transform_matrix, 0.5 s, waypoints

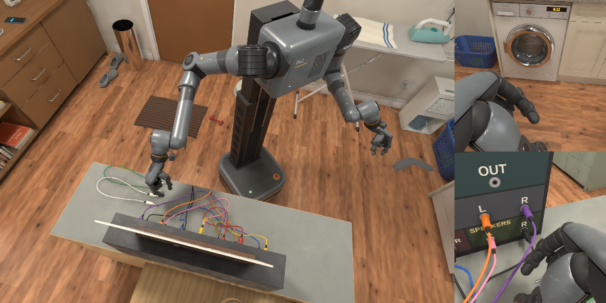R 147 -659 119, 48 19 -86, 9 -98 -16, 12, tips 17 27 123, 25 66 125, 6 44 75, -13 40 66. L 482 240 167, 48 -30 -82, -35 -93 14, 12, tips 17 -27 123, 25 -66 125, 6 -44 75, -13 -40 67. Base. Camera 594 -684 1076, -43 31 -85, 52 85 5
right matrix: 0.871 0.091 0.483 0.147 0.000 -0.983 0.185 -0.659 0.491 -0.161 -0.856 0.119; gripper: 0.012; thumb: 0.017 0.027 0.123; index: 0.025 0.066 0.125; middle: 0.006 0.044 0.075; ring: -0.013 0.040 0.066
left matrix: 0.808 -0.347 0.476 0.482 -0.219 -0.927 -0.305 0.240 0.547 0.142 -0.825 0.167; gripper: 0.012; thumb: 0.017 -0.027 0.123; index: 0.025 -0.066 0.125; middle: 0.006 -0.044 0.075; ring: -0.013 -0.040 0.067
base: 0.000 0.000 0.000

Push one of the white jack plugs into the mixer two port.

right matrix: 0.789 0.504 0.351 0.075 0.384 -0.851 0.358 -0.734 0.479 -0.148 -0.865 0.065; index: 0.025 0.067 0.124
left matrix: 0.808 -0.347 0.476 0.482 -0.219 -0.927 -0.304 0.239 0.547 0.141 -0.825 0.167; thumb: 0.017 -0.026 0.123; middle: 0.006 -0.044 0.074
